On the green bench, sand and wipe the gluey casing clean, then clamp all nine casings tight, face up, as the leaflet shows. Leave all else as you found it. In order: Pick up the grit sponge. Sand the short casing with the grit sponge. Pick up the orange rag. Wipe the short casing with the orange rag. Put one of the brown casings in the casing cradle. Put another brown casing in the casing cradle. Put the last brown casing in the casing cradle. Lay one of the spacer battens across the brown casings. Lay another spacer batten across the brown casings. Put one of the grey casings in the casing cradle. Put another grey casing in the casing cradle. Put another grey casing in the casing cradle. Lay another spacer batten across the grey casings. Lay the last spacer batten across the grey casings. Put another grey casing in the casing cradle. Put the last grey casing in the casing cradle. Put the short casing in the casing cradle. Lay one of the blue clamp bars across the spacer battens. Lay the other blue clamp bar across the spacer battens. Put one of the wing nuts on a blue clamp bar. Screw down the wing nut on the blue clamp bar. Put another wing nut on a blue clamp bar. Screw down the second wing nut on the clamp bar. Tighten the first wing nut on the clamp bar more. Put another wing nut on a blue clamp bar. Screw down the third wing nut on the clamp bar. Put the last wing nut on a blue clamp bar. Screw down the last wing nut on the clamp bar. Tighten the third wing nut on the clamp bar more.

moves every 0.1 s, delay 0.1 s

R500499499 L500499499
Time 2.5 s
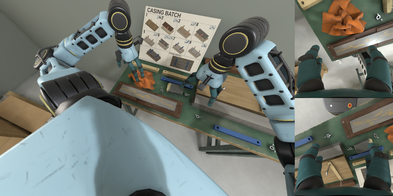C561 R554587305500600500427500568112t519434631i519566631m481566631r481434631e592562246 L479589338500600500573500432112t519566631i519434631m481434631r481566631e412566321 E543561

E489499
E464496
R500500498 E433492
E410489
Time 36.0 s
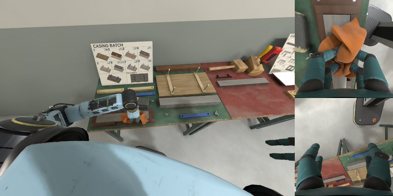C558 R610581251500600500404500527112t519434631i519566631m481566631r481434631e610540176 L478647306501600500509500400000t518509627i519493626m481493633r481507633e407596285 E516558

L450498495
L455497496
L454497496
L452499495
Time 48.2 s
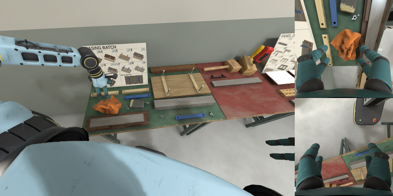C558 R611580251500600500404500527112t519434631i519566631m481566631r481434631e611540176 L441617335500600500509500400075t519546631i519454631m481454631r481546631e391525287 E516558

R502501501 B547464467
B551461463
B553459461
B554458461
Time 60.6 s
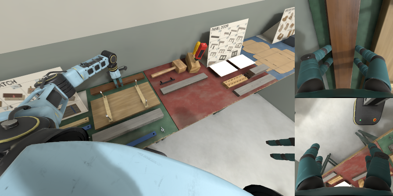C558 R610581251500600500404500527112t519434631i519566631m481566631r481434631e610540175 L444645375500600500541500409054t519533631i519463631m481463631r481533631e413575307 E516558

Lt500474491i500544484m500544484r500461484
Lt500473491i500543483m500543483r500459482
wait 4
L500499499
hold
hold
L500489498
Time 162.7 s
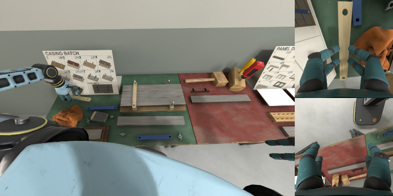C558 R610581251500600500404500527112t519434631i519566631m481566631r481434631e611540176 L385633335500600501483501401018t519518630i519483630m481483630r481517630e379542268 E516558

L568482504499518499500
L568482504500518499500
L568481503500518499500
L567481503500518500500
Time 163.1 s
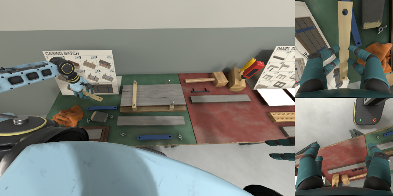C558 R610581251500600500404500527112t519434631i519566631m481566631r481434631e611540176 L408627337500600500462500407018t519518630i519483630m481483630r481517630e379544271 E516558

L567481503500518500500
L567482504500518500500
L567484504500518499500
L568486503500518499500e524527539
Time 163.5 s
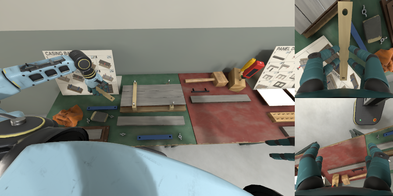C558 R610581251500600500404500527112t519434631i519566631m481566631r481434631e610540176 L432621338499600500443500418018t519518630i519483630m481483630r481517630e382552280 E516558

L568488503500518500500e531528542
L569490503500518500500e537527543
L569493503499518500500e543525543
L569496503499518500500
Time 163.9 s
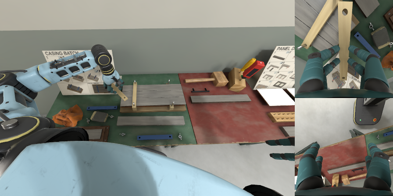C558 R610581251500600500404500527112t519434631i519566631m481566631r481434631e610540176 L455617340499600500427499432018t519518630i519483630m481483630r481517630e392562294 E516558

L569498503499518500500
L569498503500518500500
L569499503500518500500
L568499503500518500500
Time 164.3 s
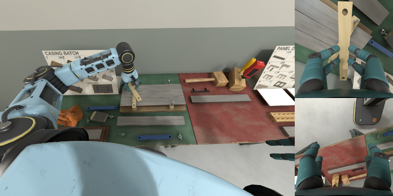C558 R610581251500600500404500527112t519434631i519566631m481566631r481434631e610540176 L479616341498600498414497450018t519518630i519483630m481483630r481517630e410569308 E516558

L569499503500518500500
L568499503499518500500
L569499503499518500500
L568500504500517500500
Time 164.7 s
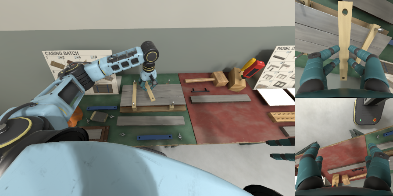C558 R610581251500600500404500527112t519434631i519566631m481566631r481434631e610540175 L503616343497600497405496470018t519518630i519483630m481483630r481517630e432571316 E516558

L568500504500517499500
L565502503500516499500
L560504503500514499500
L547509502500510499500
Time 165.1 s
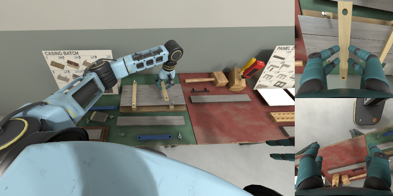C558 R610581251500600500404500527112t519434631i519566631m481566631r481434631e610540175 L527616344495600496401495489018t519518630i519483630m481483630r481517630e456568317 E516558

L533512502
L518509501
L506505501
hold
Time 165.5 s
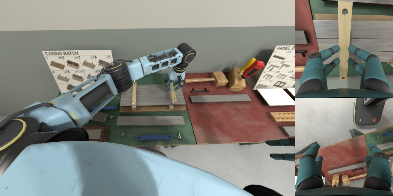C558 R610581251500600500404500527112t519434631i519566631m481566631r481434631e609540176 L538620345495600495400495496018t519518630i519483630m481483630r481517630e472566313 E516558

L498500500501500499500
hold
L499500500
hold
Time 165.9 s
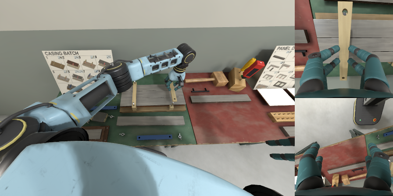C558 R610581251500600500404500527112t519434631i519566631m481566631r481434631e610540175 L539620345496600496400495496018t519518630i519483630m481483630r481517630e472566313 E516558

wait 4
L498499499
hold
hold
L498499500
hold
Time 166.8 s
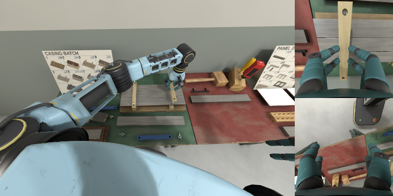C558 R610581251500600500404500527112t519434631i519566631m481566631r481434631e610540175 L538620345496600496400496496018t519518630i519483630m481483630r481517630e472566313 E516558

hold
hold
L498500498
L498503497
L498505497
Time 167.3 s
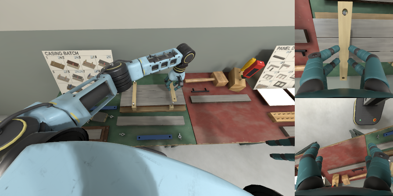C558 R610581251500600500404500527112t519434631i519566631m481566631r481434631e610540175 L538620345496600496400496496018t519518630i519483630m481483630r481517630e472566313 E516558

L498506498
L499506498
L499506498
L499506499
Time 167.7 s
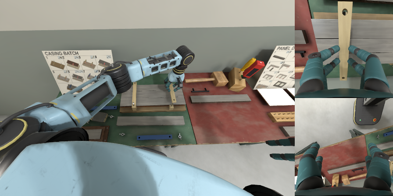C558 R610581251500600500404500527112t519434631i519566631m481566631r481434631e610540175 L538622345496600496400496496018t519518630i519483630m481483630r481517630e472567313 E516558

L499506500
L499506500
L499506500e502499499
L499507500e502499499
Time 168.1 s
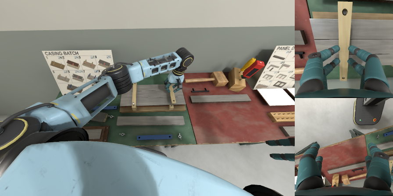C558 R610581251500600500404500527112t519434631i519566631m481566631r481434631e610540176 L538625345496600496400495496018t519518630i519483630m481483630r481517630e472568312 E516558

L499507500
L498507500
L498506500
L499505500
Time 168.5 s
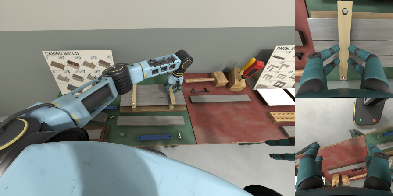C558 R610581251500600500404500527112t519434631i519566631m481566631r481434631e610540176 L538627345496600496400495496018t519518630i519483630m481483630r481517630e472568312 E516558

hold
hold
hold
L499501499501500499500
L498502499502500498500
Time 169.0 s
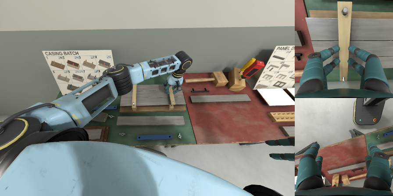C558 R610581251500600500404500527112t519434631i519566631m481566631r481434631e610540176 L538629345496600496400495496018t519518630i519483630m481483630r481517630e473569312 E516558

L498504498502500497500
L497504498502500497500
L498507498502500497500
L498509498
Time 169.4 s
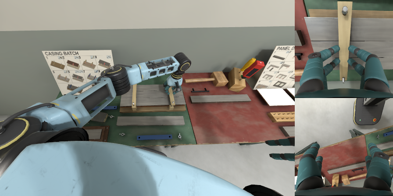C558 R610581251500600500404500527112t519434631i519566631m481566631r481434631e610540176 L538630344498600499400498496018t519518630i519483630m481483630r481517630e470570312 E516558

L499511498
L499510498t500491497i500514495m500514495r500485495
Lt500497499i500505498m500505498r500495498
L499503499t500501500i500499500m500499500r500501500
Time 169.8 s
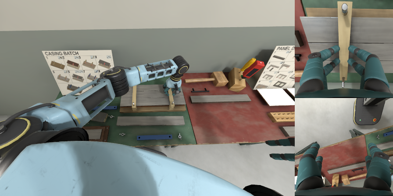C558 R610581251500600500404500527112t519434631i519566631m481566631r481434631e610540175 L538633344500600500400500496019t519518630i519483630m481483630r481517630e469572312 E516558

Lt500503500i500497500m500497500r500503500
Lt500503500i500497500m500497500r500503500
hold
Lr500502500
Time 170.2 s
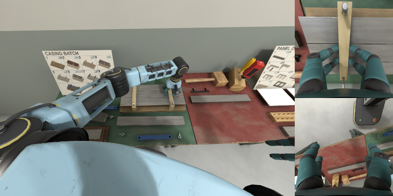C558 R610581251500600500404500527112t519434631i519566631m481566631r481434631e610540176 L538634344500600500400500496025t519521630i519480630m481480630r481520630e469573312 E516558

Lr500502500
Li500499500m500499500
Lm500498500
Li500499500
hold
Lm500501500
Lm500501500
L499498500
L499493500
L499485499t500501500i500499500m500499500
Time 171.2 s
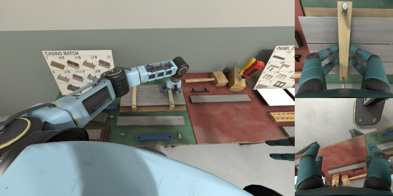C558 R610581251500600500404500527112t519434631i519566631m481566631r481434631e610540176 L538634344500600500400500496027t519521630i519479630m481479630r481522630e469573312 E516558

L498476499t500502501i500498501m500498501r500502501
L498471499t500503501i500497501m500497501
L498472499r500502501
L499477499r500502501
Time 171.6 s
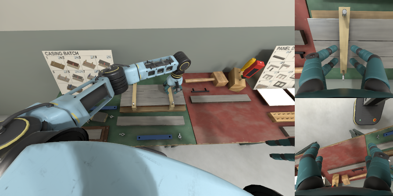C558 R610581251500600500404500527112t519434631i519566631m481566631r481434631e610540175 L538626344500600500400500496031t519524631i519477630m481477630r481523631e468570313 E516558

L499486499
Lm500499500r500501500
hold
hold
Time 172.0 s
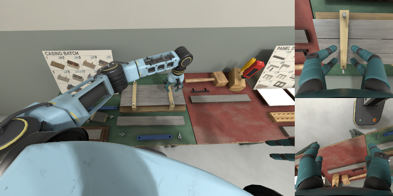C558 R610581251500600500404500527112t519434631i519566631m481566631r481434631e610540175 L538622344500600500400500496032t519524631i519476631m481476631r481525631e467568314 E516558

B500499501
B498492508
Lt500501500 B496479521
B493466534
B492458542
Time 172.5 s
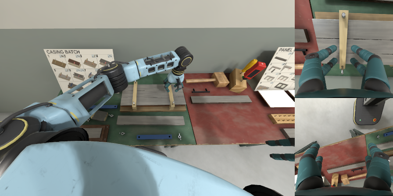C558 R611580250500600500404500527112t519434631i519566631m481566631r481434631e611540174 L539622344500600500400500496032t519524631i519476631m481475631r481525631e470568313 E516558

B492455544
B493459540
B494470531
B497484516
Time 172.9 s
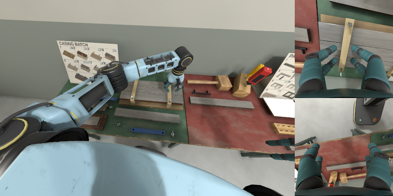C558 R610581251499600500404499527112t519434631i519566631m481566631r481434631e609540176 L538622344499600500400499496033t519525631i519476631m481475631r481525631e467568315 E516558

hold
hold
hold
hold
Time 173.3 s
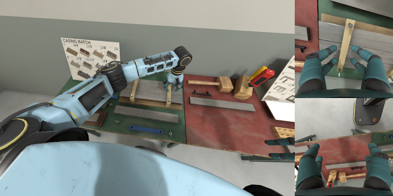C558 R609581251500600500404500527112t519434631i519566631m481566631r481434631e610540176 L538622344500600500400500496033t519525631i519476631m481475631r481525631e467568314 E516558

hold
hold
hold
hold
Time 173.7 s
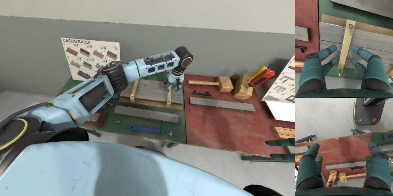C558 R610581251499600500404499527112t519434631i519566631m481566631r481434631e609540176 L538622344500600500400500496033t519525631i519476631m481475631r481525631e467568314 E516558

L493499497500496500500t500509500i500490500m500491500r500509500
L488499494500492500500t500514500i500485500m500485500r500515500
L480499491500486500500
L473500490500482500500m500491500
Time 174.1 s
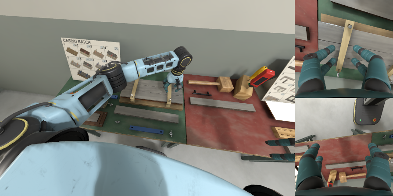C558 R610581251500600500404500527112t519434631i519566631m481566631r481434631e610540175 L537622343500600500400500492047t519532631i519469631m481469631r481531631e466569314 E516558

L469500488500479500500i500496500
L467500488500477500500
L467500487499477500500
L467500487499477500500
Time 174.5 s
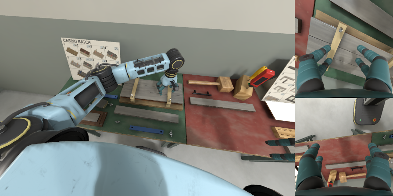C558 R610581251500600500404500527112t519434631i519566631m481566631r481434631e610540175 L528622340500600501405500469062t519539631i519461631m481461631r481539631e455573316 E516558

L468500487499477500500
L468500487499476500500
L468501486499476500500
L469502485499476500500
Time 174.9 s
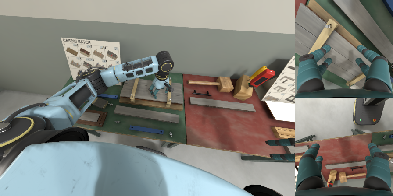C558 R610581251500600500404499527112t519434631i519566631m481566631r481434631e610540175 L517622335501600501417501444062t519539631i519461631m481461631r481539631e443576315 E516558

L472504483499477501500
L475505481499477501500e476506493
L478507479499477500500
L480509476499477500500
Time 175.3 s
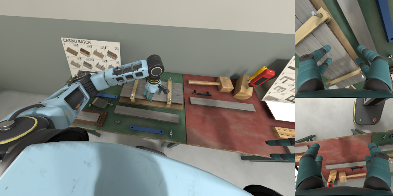C558 R610581251500600500404500527112t519434631i519566631m481566631r481434631e610540176 L507623330500600500436501423062t519539631i519461631m481461631r481539631e433580312 E516558

L482510475500477500500
L484512473500477500500
L486513472499477500500
L488513473499478500500
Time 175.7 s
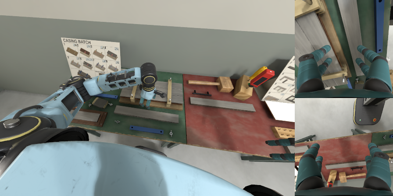C558 R610581251500600500404500527112t519434631i519566631m481566631r481434631e610540176 L501626322501600501460501408062t519539631i519461631m481461631r481539631e426583309 E516558

L490510477499482501500
L493507483499487500500
L495504490500493500500
L497502495500497500500
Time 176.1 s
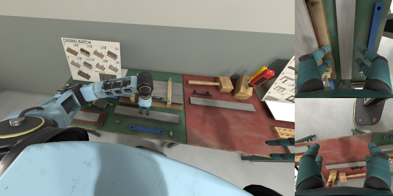C558 R610581251500600500404500527112t519434631i519566631m481566631r481434631e610540176 L498630314500600500482500402062t519539631i519461631m481461631r481539631e423587305 E516558

hold
hold
hold
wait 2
L499511499
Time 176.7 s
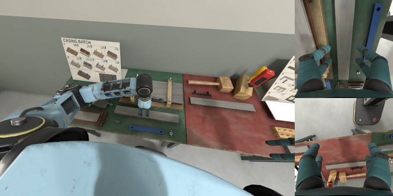C558 R610581251500600500404500527112t519434631i519566631m481566631r481434631e610540176 L497631313500600500484500401062t519539631i519461631m481461631r481539631e422587305 E516558

L500523499
L500534499
L500537499
L500534499
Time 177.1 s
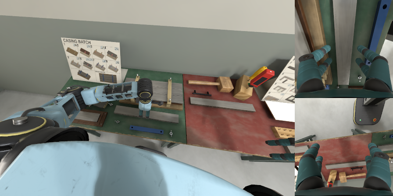C558 R610581251500600500404500527112t519434631i519566631m481566631r481434631e610540176 L498639313500600500484500401062t519539631i519461631m481461631r481540631e422589303 E516558

L500527499
L499517499
hold
hold
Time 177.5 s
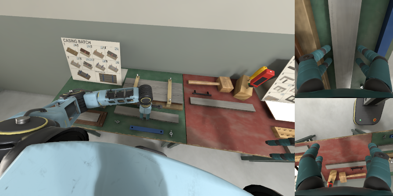C558 R610581251500600500404500527112t519434631i519566631m481566631r481434631e610540176 L498648312500600500484500401062t519539631i519461631m481461631r481540631e422592301 E516558

Lt500495500i500505500m500506500r500494500
Lm500510500r500490500
Lt500495500i500505500m500505500r500495500
Lt500495500i500505500m500505500r500495500
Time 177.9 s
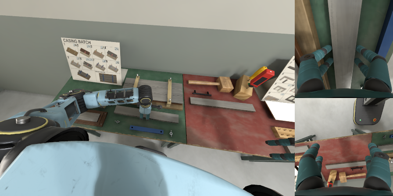C558 R610581251500600500404500527112t519434631i519566631m481566631r481434631e610540176 L498648312500600500484500401055t519535631i519464631m481466631r481534631e422592301 E516558

Lt499500500i500505500m500499500r500501500
Lt500499500i500501500m500502500r500498500
Lt500488498i500519496m500520496r500480496
Lt500475493i500535488m500537487r500463487
Lt500468488i500546479m500547478r500453478
Lt500469489
Lr500455479
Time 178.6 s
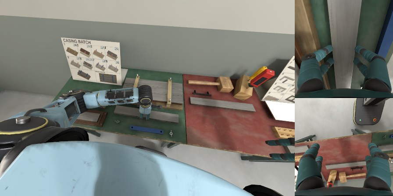C558 R610581251500600500404500527112t519434631i519566631m481566631r481434631e610540176 L498648312500600500484500401048t519532630i519467631m481467631r481532631e422592301 E516558

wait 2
L499489499
L500478500
L501462504e502487512
L502452509
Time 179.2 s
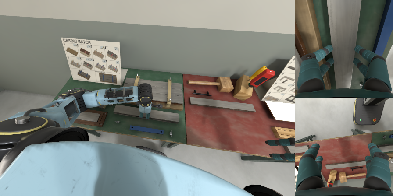C558 R610581251500600500404500527112t519434631i519566631m481566631r481434631e610540176 L498644313500600500484500401048t519532630i519467631m481467631r481532631e422591301 E516558

L504444515
L505443521499500501500e512476521
L508448530e515470524
L511456538499499501500e516463526
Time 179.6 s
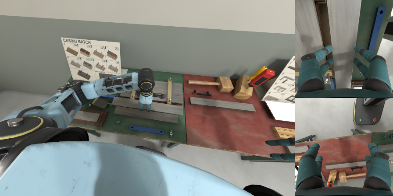C558 R610581251500600500404500527112t519434631i519566631m481566631r481434631e610540176 L499625318500600500484500401048t519531630i519467631m481467631r481532631e424585307 E516558

L514472547500499500500e518469521
L515487552e522479515
L513504548e522490509
L511515539501499499500
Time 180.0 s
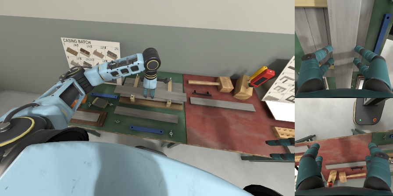C558 R610581251500600500404500527112t519434631i519566631m481566631r481434631e610540176 L504617334500600499485499401048t519531630i519467631m481467631r481532631e431574314 E516558

L506522522
L502522507
L499516499
L498508497501500500500
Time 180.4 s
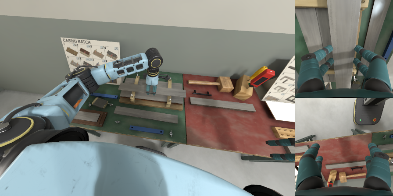C558 R610581251500600500404500527112t519434631i519566631m481566631r481434631e610540175 L507623342500600499486499401048t519531630i519467631m481467631r481532631e436574315 E516558

hold
hold
hold
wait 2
L498508496
